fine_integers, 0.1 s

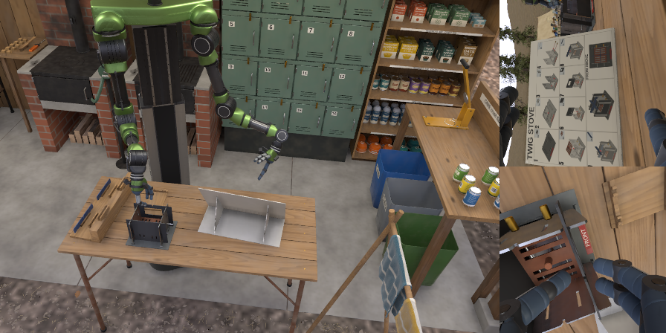R 498 -192 175, -5 22 -97, -79 60 17, 24, tips 0 -21 145, 12 20 146, -12 20 147. L 413 420 159, 53 -81 -24, -14 20 -97, 126, tips 0 75 145, 12 -74 147, -12 -74 147. Base. Camera 1963 -233 1565, -72 28 -64, 33 94 4
49800,-19221,17505,-13482,27575,3363,2383,0,-2106,14508,1152,1960,14637,-1152,2014,14655,41296,42022,15879,-6384,21435,-16749,12610,0,7517,14544,1151,-7409,14653,-1152,-7409,14653,0,0,0

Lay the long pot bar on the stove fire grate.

47989,-23003,18461,-10262,29017,3088,2420,0,-2165,14499,1151,1949,14626,-1152,2026,14649,41314,41992,15889,-6383,21439,-16741,12610,0,7519,14542,1151,-7410,14652,-1152,-7410,14652,-14,-5,0
